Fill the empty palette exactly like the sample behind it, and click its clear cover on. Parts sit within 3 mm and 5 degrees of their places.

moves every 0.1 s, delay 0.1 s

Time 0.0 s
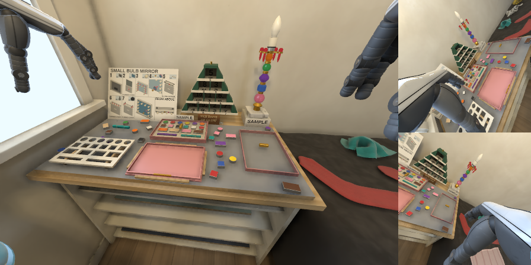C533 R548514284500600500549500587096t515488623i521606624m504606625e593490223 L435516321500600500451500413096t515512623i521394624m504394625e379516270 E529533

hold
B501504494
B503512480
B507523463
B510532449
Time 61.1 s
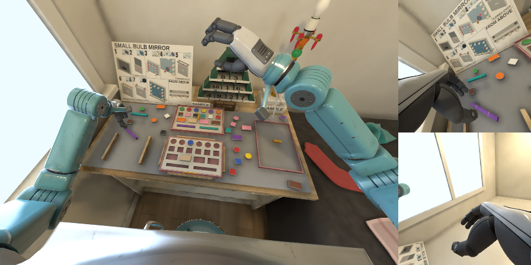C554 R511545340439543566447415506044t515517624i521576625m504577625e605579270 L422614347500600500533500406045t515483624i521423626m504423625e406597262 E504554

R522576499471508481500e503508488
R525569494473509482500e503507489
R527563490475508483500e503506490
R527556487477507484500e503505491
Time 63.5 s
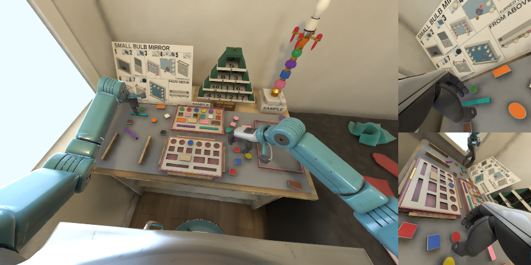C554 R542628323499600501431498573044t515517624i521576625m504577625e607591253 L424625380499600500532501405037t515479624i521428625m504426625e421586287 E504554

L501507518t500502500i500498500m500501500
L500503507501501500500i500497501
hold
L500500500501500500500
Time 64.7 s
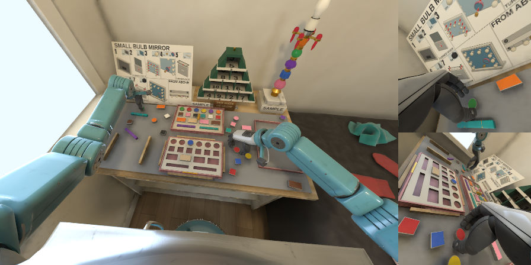C554 R542633324499600501431498573034t515522624i521571625m504572625e606592252 L425628387499600502532502405038t515480624i521427626m504427625e424583290 E504554

Rt500504500i500495500m500496500
Ri500495500m500496500
Rt500504500i500495500m500496500
R499498500t500499500i500499500m500496500
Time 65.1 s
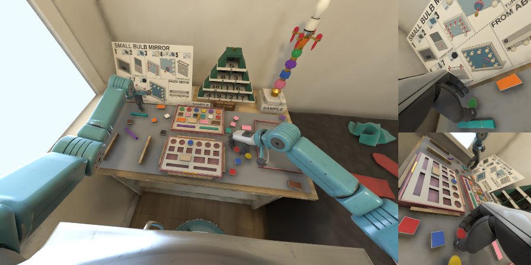C554 R542634324499600501431498573025t515526624i521565625m504567625e606592251 L425628387499600502532502405038t515480624i521427626m504427625e424583290 E504554

R499492500m500496500
R499485500m500496501
R497482501m500496500
R490482502500499500500m500495500
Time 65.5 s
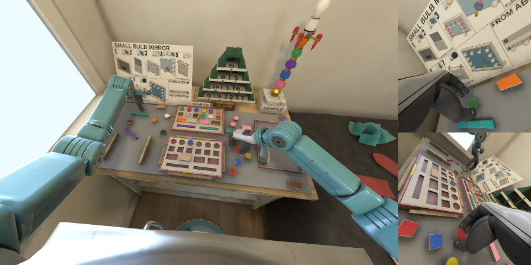C554 R542629324499600502431498573024t515524624i521564626m504562626e607591253 L425628387499600502532502405038t515480624i521427626m504427625e424583290 E504554

R472485504499497499500t500506499i500497499m500499499
R454490507497496499500t500510499i500494499m500499499
R437495510497495498500t500508499i500496499m500500499
R426500511497494498500t500507499i500496499m500498499 L500500500
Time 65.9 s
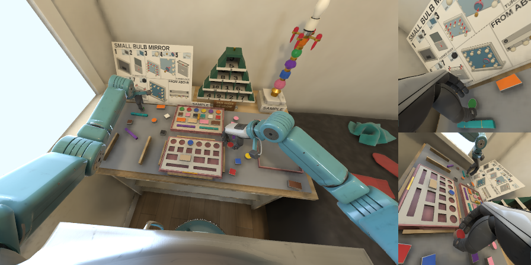C554 R531624325499600500429500570021t515525624i521562625m504562626e599592261 L425628387499600502532502405038t515480624i521427626m504427625e424583290 E504554

R421504512497494498500t501508498i500495498m500496498
R422507512497494498500t501509498i499494498
R431508510497494498500t501511497i499493498
R444507507498495498500t501512497m500496498
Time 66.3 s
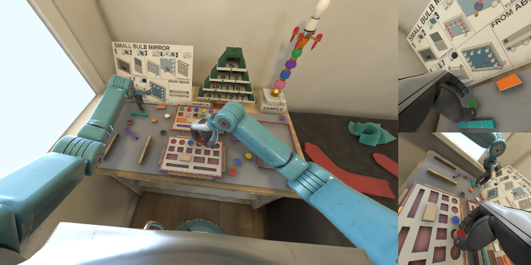C554 R495626330504600494422507563020t515526624i521562625m504561625e566591278 L425628387499600502532502405038t515480624i521427626m504427625e424583290 E504554

R465505505499497499500t501513497i500492498
R482504503e487493506
Rt500510498i500493498
Rt500508498i499494498m501496499
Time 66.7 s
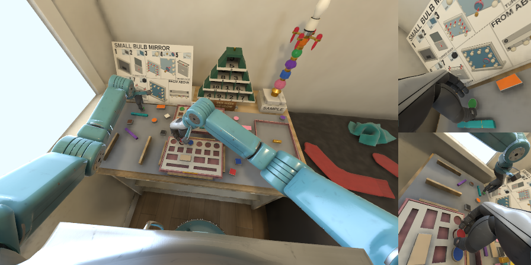C554 R483628332506599492420510559020t515527624i521562625m504561625e557588281 L425628387499600502532502405038t515480624i521427626m504427625e424584290 E504554

hold
R500500500m500497499
Rt501509498
hold
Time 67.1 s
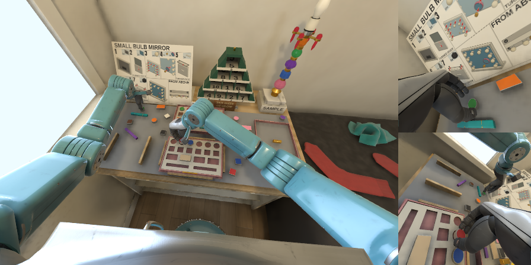C554 R482628332506600492420509560020t515526624i521562625m504561625e557587281 L425628387499600502532502405038t515480624i521427626m504427625e424584290 E504554

hold
R499503501 L500505500
R499506502e501496503 L499511500
R499506502e503495504 L500513500
